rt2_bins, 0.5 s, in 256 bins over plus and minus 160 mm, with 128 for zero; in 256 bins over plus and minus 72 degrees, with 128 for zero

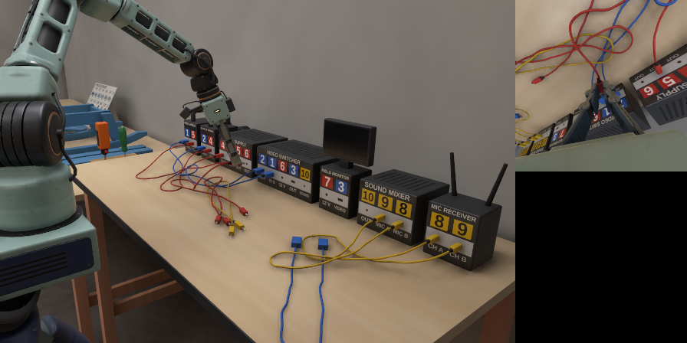R 577 190 99, 32 -15 -94, 41 91 0, 11. Base. Camera -70 -751 415, 59 75 -30, 79 -61 0

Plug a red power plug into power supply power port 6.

0 161 185 109 127 126 167 255 128 128 128
